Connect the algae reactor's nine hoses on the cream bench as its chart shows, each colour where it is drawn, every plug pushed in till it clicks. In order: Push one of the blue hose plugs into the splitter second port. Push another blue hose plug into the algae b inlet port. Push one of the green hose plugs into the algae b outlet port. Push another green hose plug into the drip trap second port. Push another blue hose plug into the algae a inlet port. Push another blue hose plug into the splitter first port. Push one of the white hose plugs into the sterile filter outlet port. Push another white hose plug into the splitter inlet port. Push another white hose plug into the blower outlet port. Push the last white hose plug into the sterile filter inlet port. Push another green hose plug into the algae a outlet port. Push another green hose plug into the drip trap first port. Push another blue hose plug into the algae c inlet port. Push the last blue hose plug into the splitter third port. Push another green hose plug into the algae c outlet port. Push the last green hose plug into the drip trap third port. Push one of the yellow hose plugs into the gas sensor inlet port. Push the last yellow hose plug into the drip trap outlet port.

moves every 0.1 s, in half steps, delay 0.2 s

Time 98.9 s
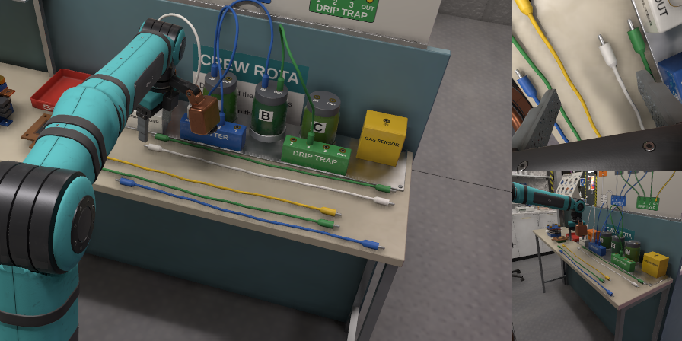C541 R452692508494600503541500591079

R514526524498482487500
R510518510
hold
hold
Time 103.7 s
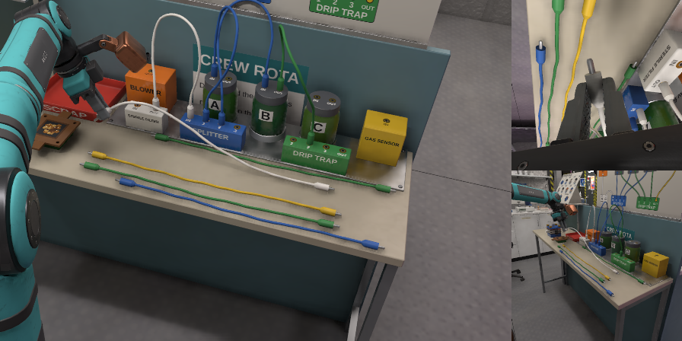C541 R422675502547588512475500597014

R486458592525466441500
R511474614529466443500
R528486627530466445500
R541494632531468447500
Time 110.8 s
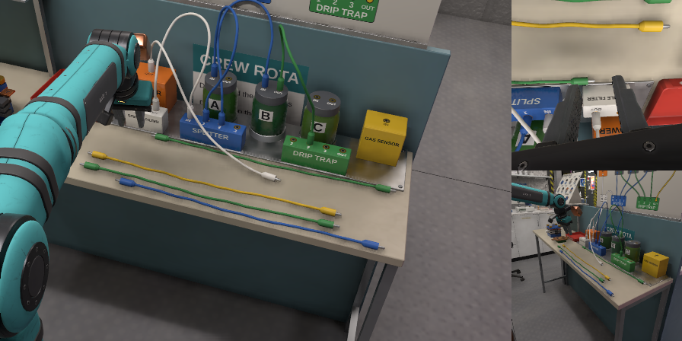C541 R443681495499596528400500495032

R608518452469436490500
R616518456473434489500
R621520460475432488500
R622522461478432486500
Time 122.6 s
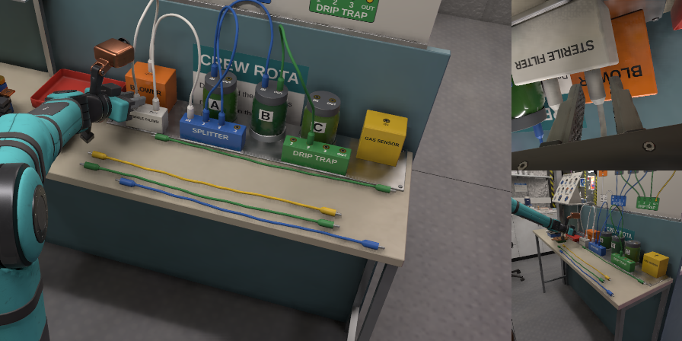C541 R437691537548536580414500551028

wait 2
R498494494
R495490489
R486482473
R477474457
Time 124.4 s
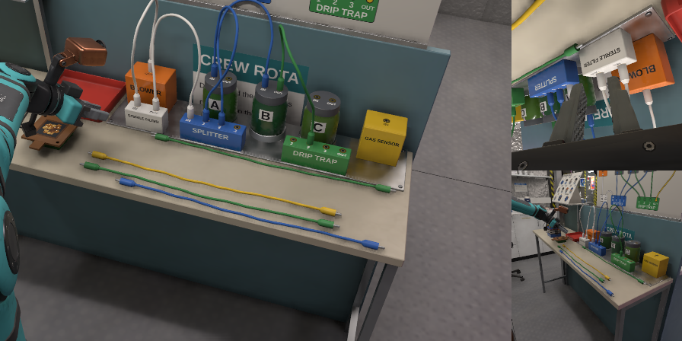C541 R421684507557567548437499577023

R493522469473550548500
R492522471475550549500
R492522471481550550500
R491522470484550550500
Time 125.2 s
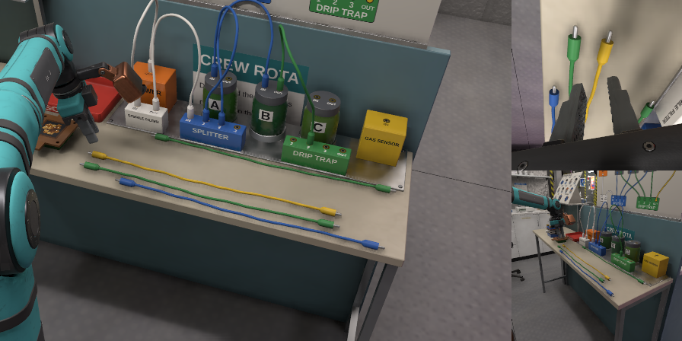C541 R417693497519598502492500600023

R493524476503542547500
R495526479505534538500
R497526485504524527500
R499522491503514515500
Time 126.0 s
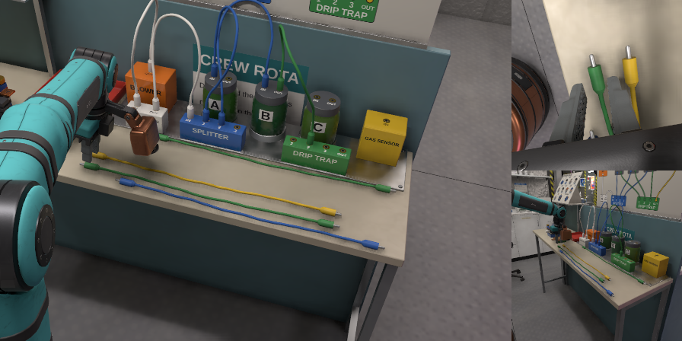C541 R416701492484599504525500597023

hold
hold
R500506497
R502518496
R502532496
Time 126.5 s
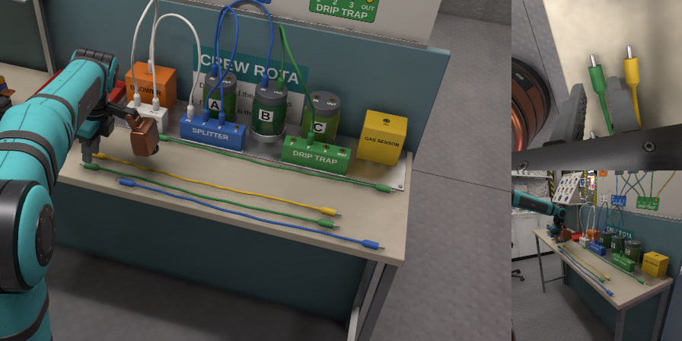C541 R416701492484599504525501597023

R500538497503498500500
R500534497
R500526497
hold
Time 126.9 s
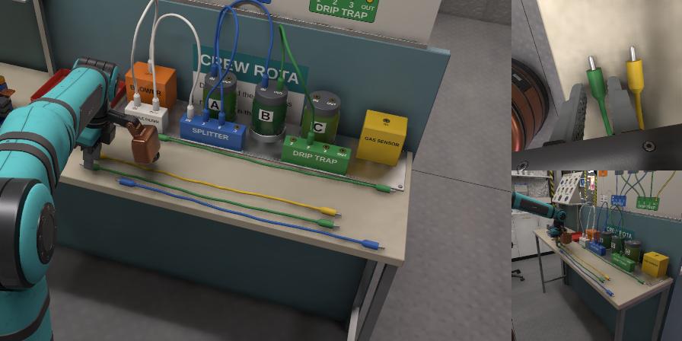C541 R416707491483599504524500597023

hold
R500498497
R500498497500500500477
hold
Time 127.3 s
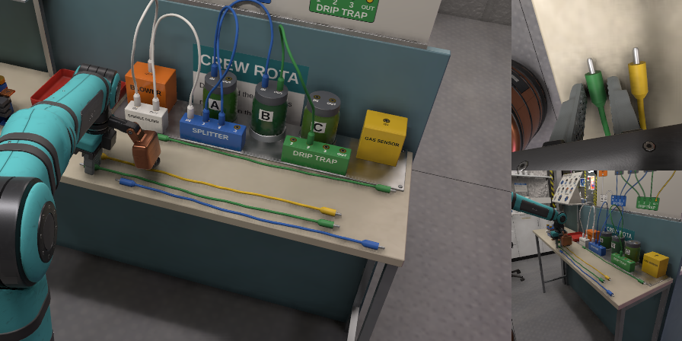C541 R416710491483599504524500597023

hold
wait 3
R500490497
R503482498
R511466495500494497500
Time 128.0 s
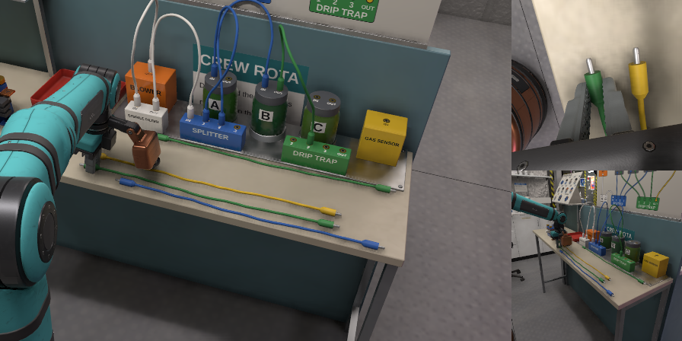C541 R416710491483599504524500597014

R523456491498484494500
R544448486498468490500
R562448481498454487500
R579448477500442483500
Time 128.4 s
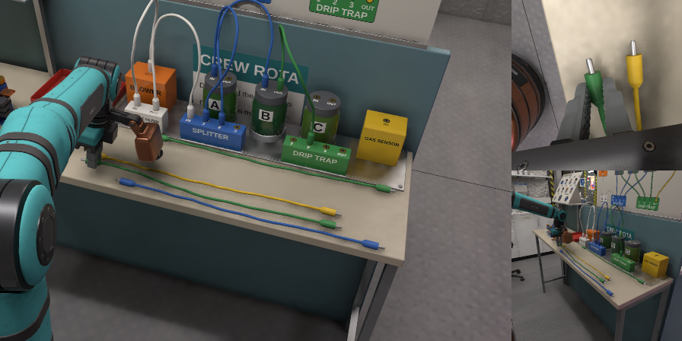C541 R418705491485599503519500598014

R588450473502436479500
R593452469504432478500
R594452471506432477500
R595452473508432477500
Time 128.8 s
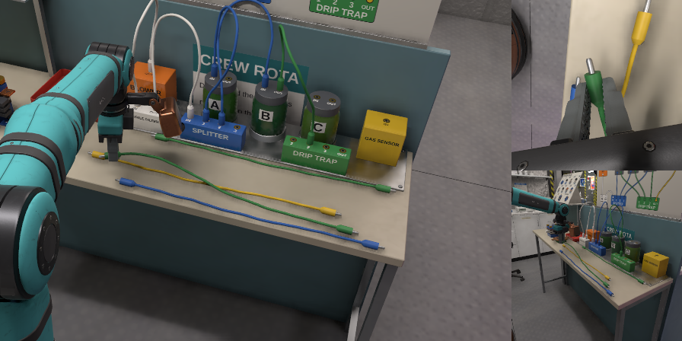C541 R432696487495600500483499599014

R594454478511432478500
R594456481514432478500
R593460486517432479500
R592460489520432479500
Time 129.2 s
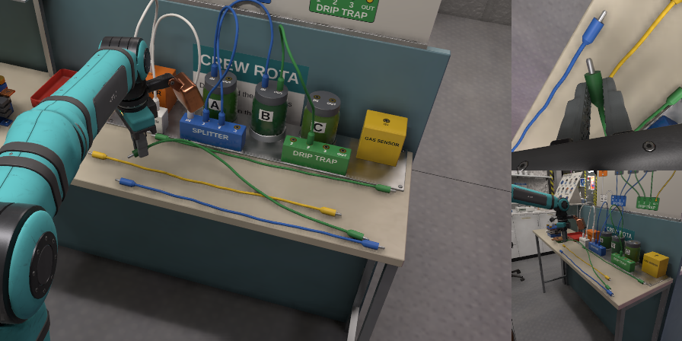C541 R449688483507600506444499583014

R592460492523432481500
R591458495526436484500
R589460499529438485500
R586456511534444486500
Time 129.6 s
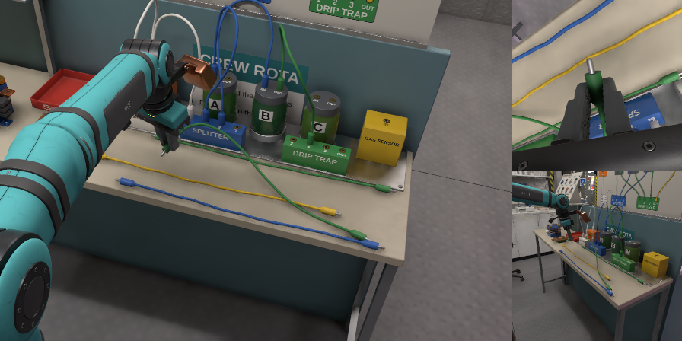C541 R465682481513597522415500552014

R581452522540448487500
R577448534546454490500
R573446542550460492500
R567448544553466495500
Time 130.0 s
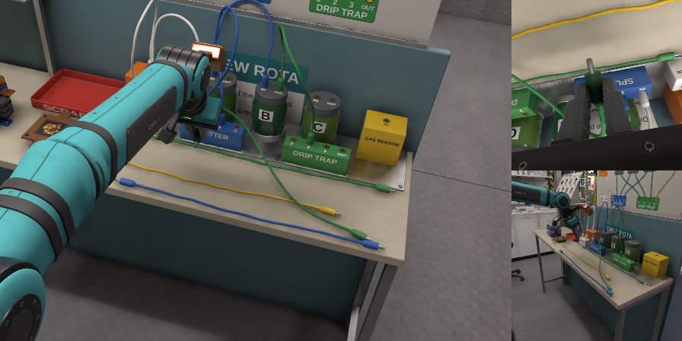C541 R480674484509589545402500520014

R560452541549472497500
R552460537546474500500
R544468532544476501500
R538474530544476504500
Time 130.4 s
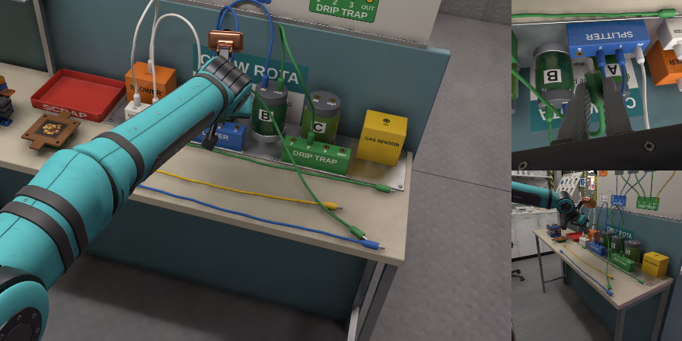C541 R491666492499571570400500499014

R535476529545478505500
R535476529547476508500
R536474534550476509500
R533478543548476510500
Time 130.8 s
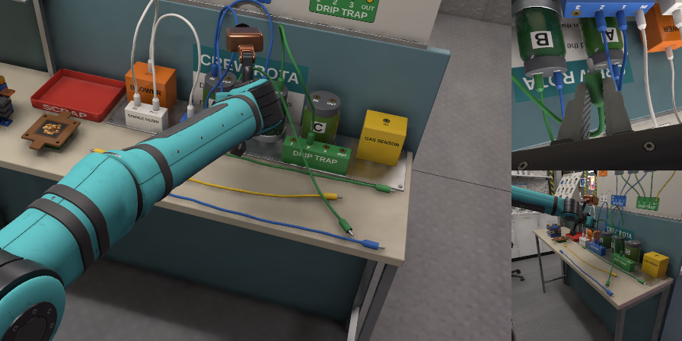C541 R498662497487551585401500485014

R523482557544478511500
R503492578533482509500
R485502598522488507500
R468512612
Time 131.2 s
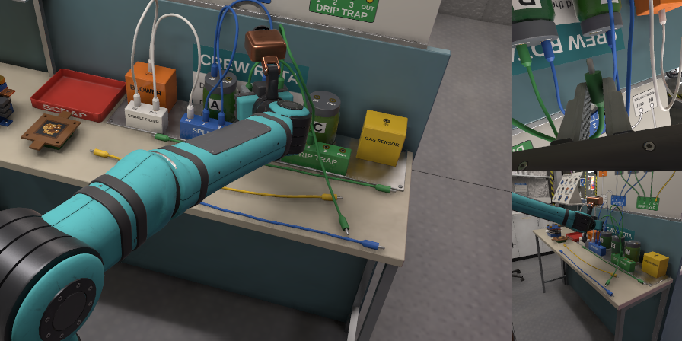C541 R504658508471522593405500470014

R459518619506496501500
R456520616
R458520607
R464520588
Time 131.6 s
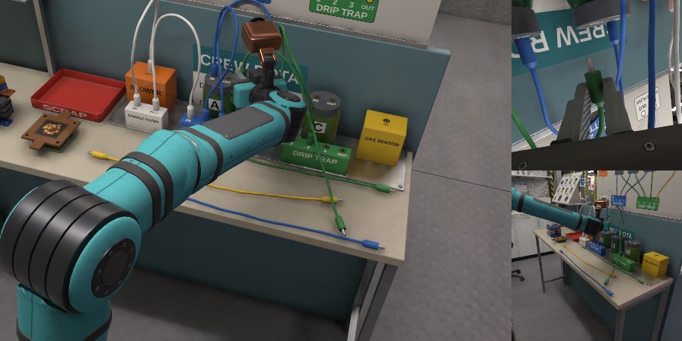C541 R498661528468518593406500467014

R472518568
R482512544
R488506525
R494502512
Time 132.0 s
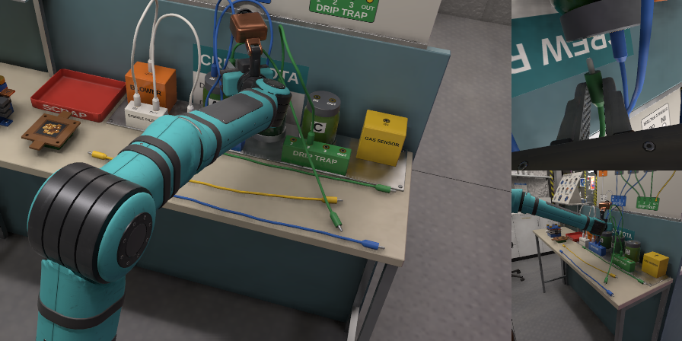C541 R493665542467517593406500467014

hold
hold
hold
hold
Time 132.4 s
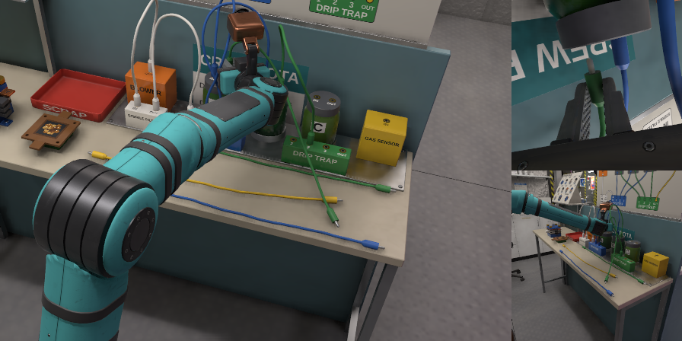C541 R492666543467517593406500467014

hold
hold
hold
hold
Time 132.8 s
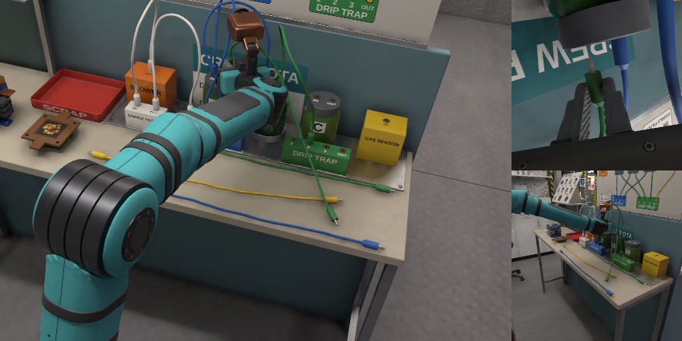C541 R492666543467517593406500467014

hold
R499502498496500498500
R500506500491500497500
R498514501489502495500
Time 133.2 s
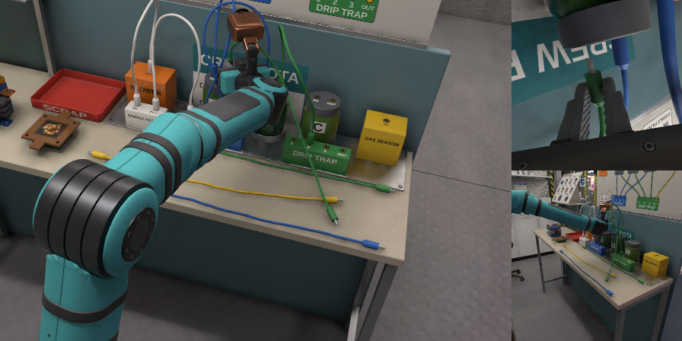C541 R492666543467517593406500467014

R498518501491502497500
R499518498
R501516494
R501516494
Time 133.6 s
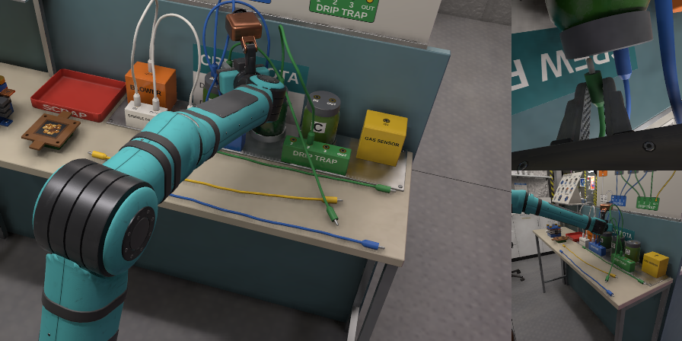C541 R492669544469523592405500468014

R501520494499500498500
R501520494
R501520494
hold
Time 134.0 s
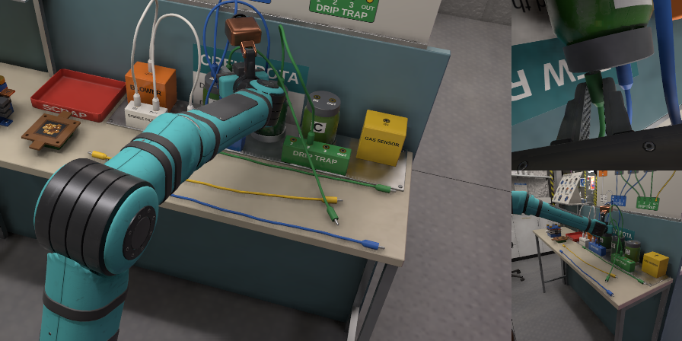C541 R492671544469522592405500468014

hold
R502502496
R502496496
hold
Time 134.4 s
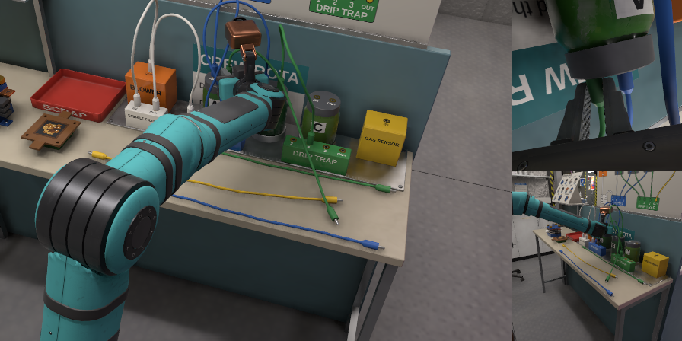C541 R492672544468522592405500468014

hold
R501494494
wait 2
R501496494499500498515
R501496494499500498506
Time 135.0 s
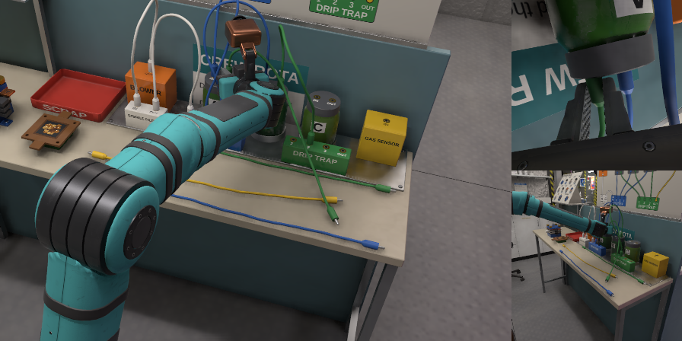C541 R492672544468524592405500467014

hold
hold
R501494494
R504492488
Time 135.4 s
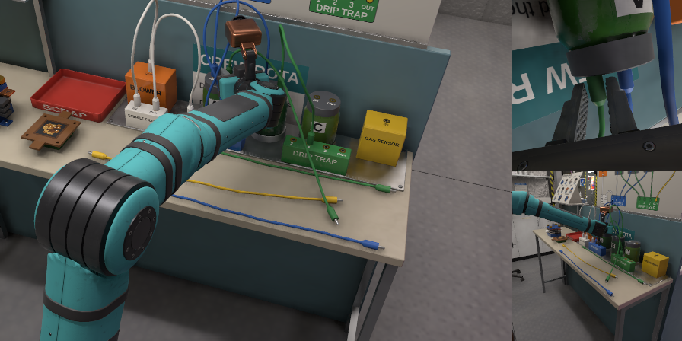C541 R492672543469524592405501468020

R509486472
R516482453
R522474431
R528470410
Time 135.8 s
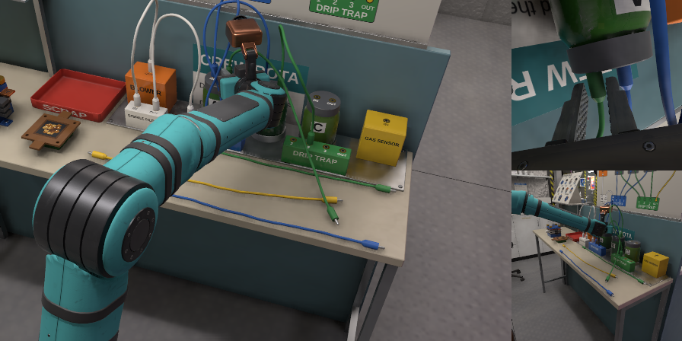C541 R493671542469524592405501468020

R532470395497498500500
R532482385492496499500
R529500380482494495500
R520520379470492489500
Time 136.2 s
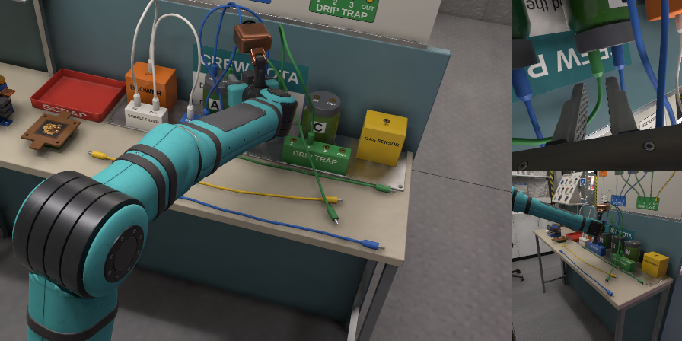C541 R497667527468524592405501467020

R514538376460488484500
R512554377451484478500
R521564380444484476500
R536566384440486473500
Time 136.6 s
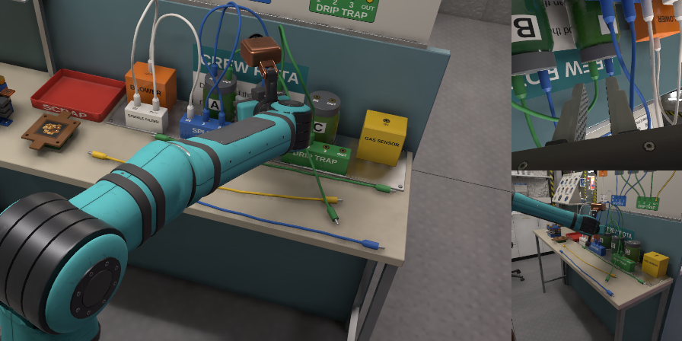C541 R502669506466539586407500463020

R555564391439488472500
R574562397437490469500
R590560401438492467500
R597556405438494467500
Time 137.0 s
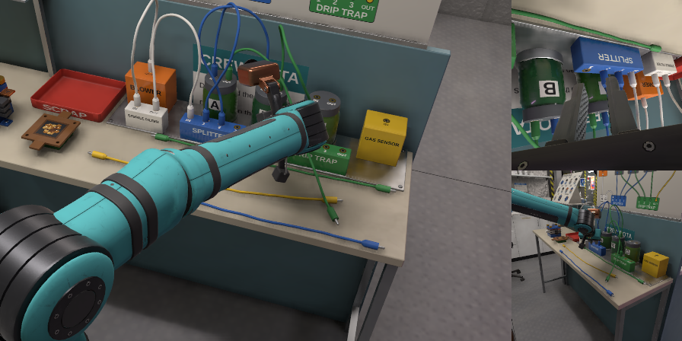C541 R507681486468569564411500455020

R604550411439498469500
R610542421441502468500
R614534436443508471500
R618526452446516472500
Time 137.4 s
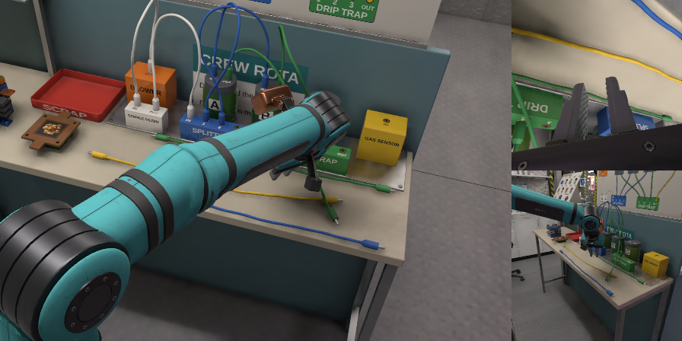C541 R524691469481592534413500451020

R609524468452520477500
R592522482462520480500
R564520494473516485500
R536516499484510491500
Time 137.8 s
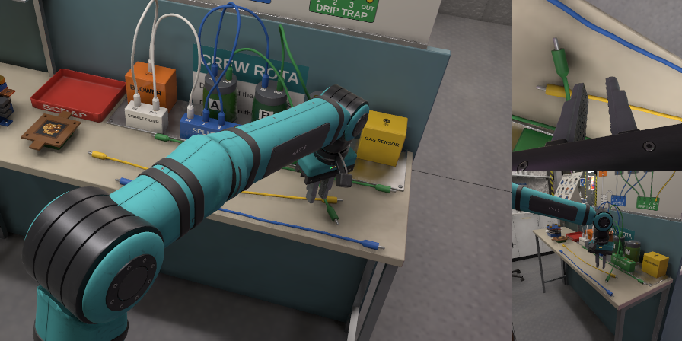C541 R544697460498600503409499458020

R516510501492504496500
hold
R500500500499500498500
hold
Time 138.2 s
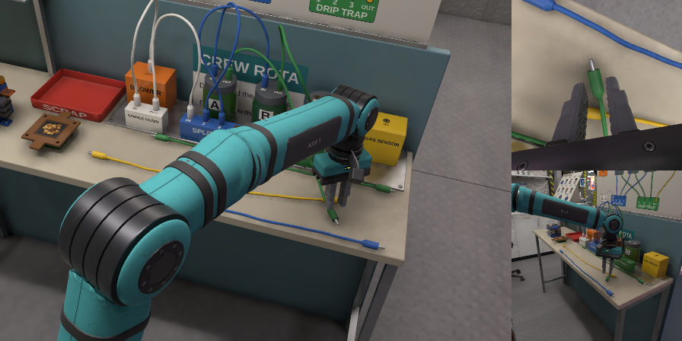C541 R553700459503600491406500465020

hold
hold
hold
hold
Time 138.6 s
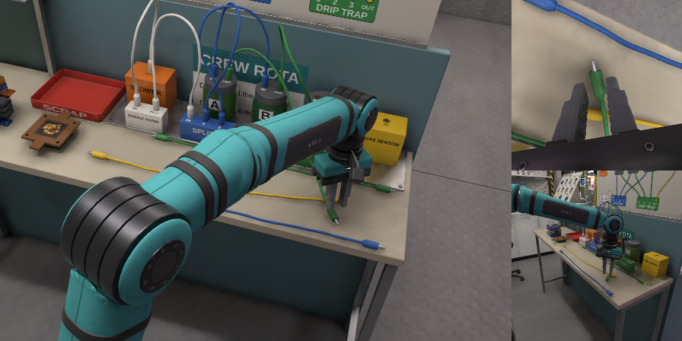C541 R553701459504599490406500465020

R496498501
hold
R496498501
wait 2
R498506501497500500500
R498514504494500499500
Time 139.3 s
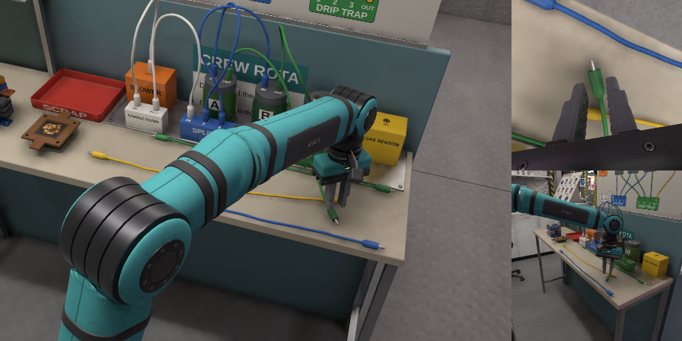C541 R552701459504599490406500465020

R496526508493500497500
R496532508493500497500
R495528506
R496520505
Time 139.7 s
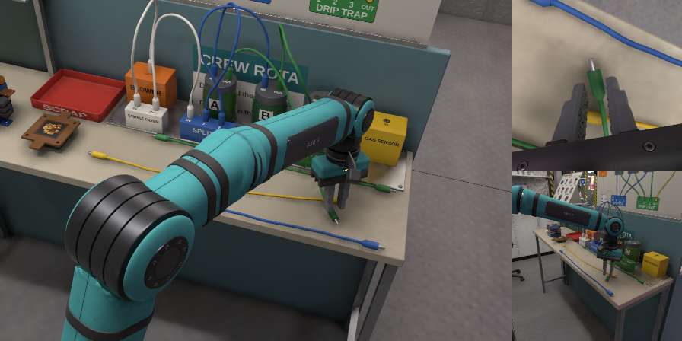C541 R552704460504599487406500465020

R497508502
hold
R496498498
R492498496
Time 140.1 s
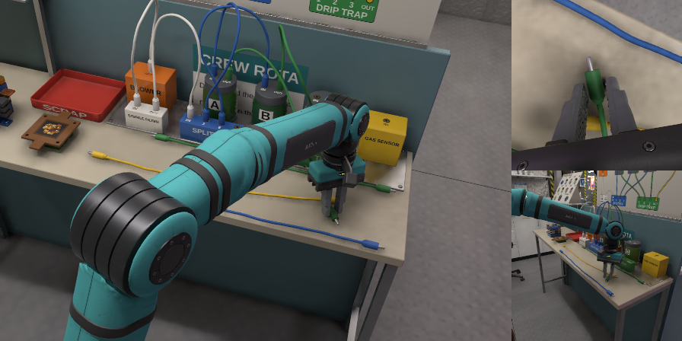C541 R552708461505599486406500465020

R487496495
R481496494
R478496493
R479498490
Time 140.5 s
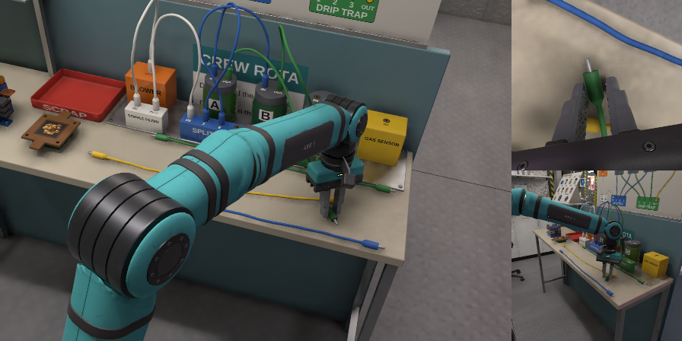C541 R551708461505599486406500465020

R483498493
R487500495
R493502497
R497506500
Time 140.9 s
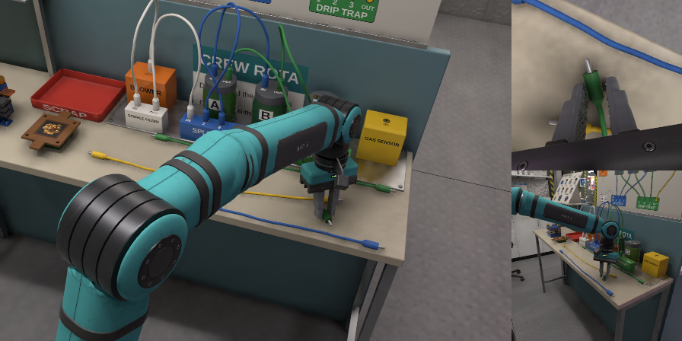C541 R547708459505599486406500465020

R499506498
hold
hold
hold
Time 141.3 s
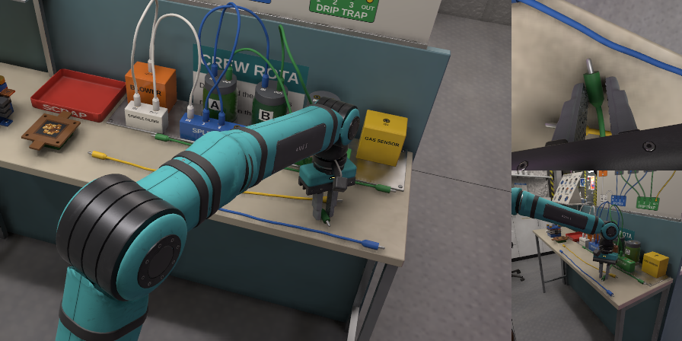C541 R547709459505599486406500465020

R499498498500500500480
hold
hold
hold
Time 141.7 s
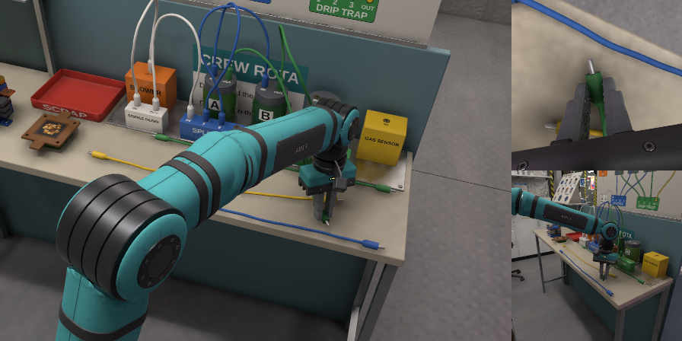C541 R547709459505599486406500465014

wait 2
R499490498
R497484500
R491472494503506500500
R483464490506514501500
R469458480511528502500
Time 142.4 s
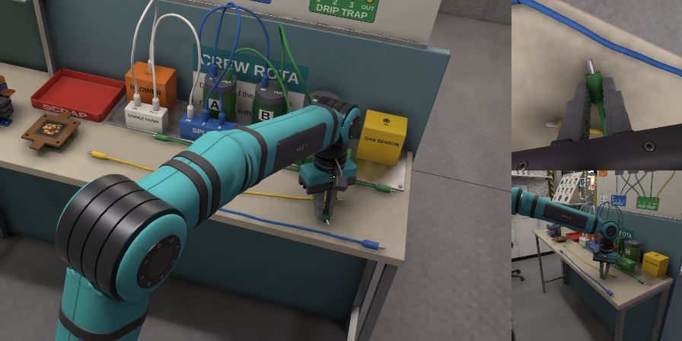C541 R547708459505599486406500465014

R455458473517540503500
R439462469521552502500
R432466469524560503500
R429470479527562501500
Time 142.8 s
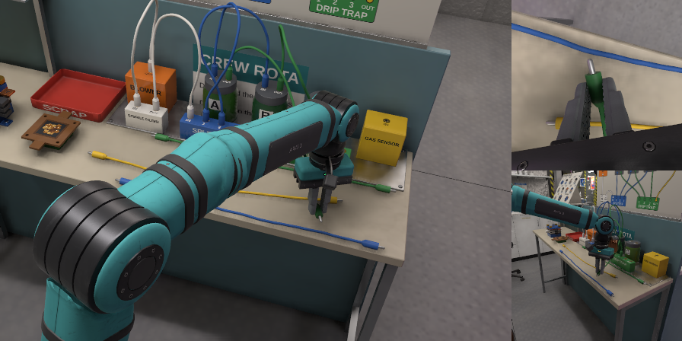C541 R541702456502600492401500483014

R431472492529564497500
R432472511531562493500
R435470526532560490500
R439470538532558487500
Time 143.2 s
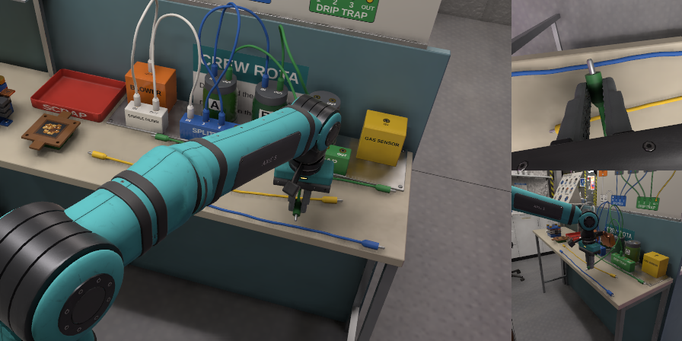C541 R530697453502600508402500522014

R445470543533558484500
R448470548532554480500
R454470549530550477500
R463472552529544475500
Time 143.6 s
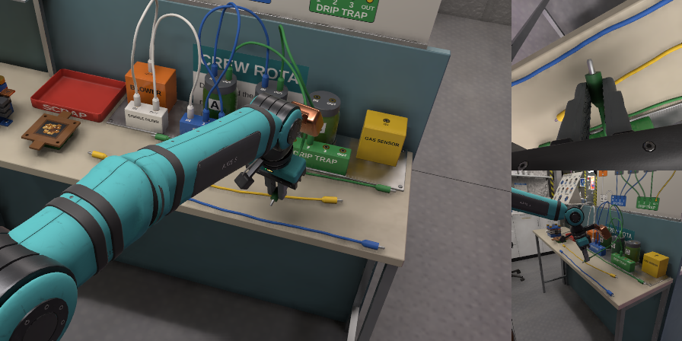C541 R518691461519595526419500559014

R476474556529540472500
R486476561529534468500
R494478565529528465500
R501480568528524463500
